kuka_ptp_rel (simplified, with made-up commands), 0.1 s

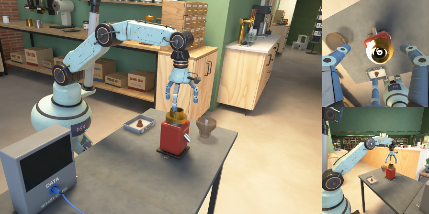R joints -1 35 48 1 84 140, 617 18 240, 4 2 -100, -75 -66 -5, 125, tips 0 -71 147, 61 36 146, -61 35 147. Torso joints 157. Base. Camera 1003 -848 626, -44 80 -40, 86 50 5

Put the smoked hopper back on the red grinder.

PTP_REL {A1 -0.54, A2 -1.81, A3 3.87, A4 1.52, A5 -4.60, A6 -4.16}
GRIP(126.0)
